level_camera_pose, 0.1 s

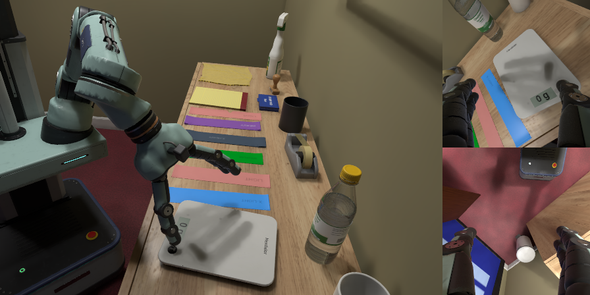R -439 304 285, 0 100 0, 74 0 67, 152, tips 0 -92 177, 15 90 178, -15 90 178. L -3 438 459, 57 82 -1, -56 37 -74, 152, tips 0 92 176, 15 -91 178, -15 -91 178. Camera 523, 4 56 83, 100 -8 0
R390576321500600500574500567152t500500500i500500500m500500500 L499610365557582499444537426152t500500500i500500500m500500500

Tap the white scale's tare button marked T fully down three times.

L497598367557582500445538426152
